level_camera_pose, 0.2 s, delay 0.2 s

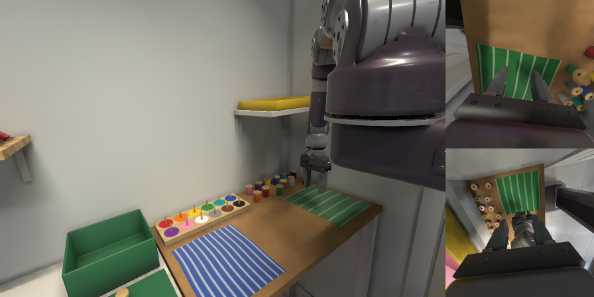R 394 91 752, 0 100 1, 55 1 -83, 50. L 318 354 704, -1 100 -1, -55 0 84, 50. Base. Camera 1246, -2 25 97, 100 7 0
R599523438500600501555501417050 L580588426499600499445500584050 B500500500

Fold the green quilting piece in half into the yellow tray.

R599526438500600501555501417050 L582600428500600500445500584050
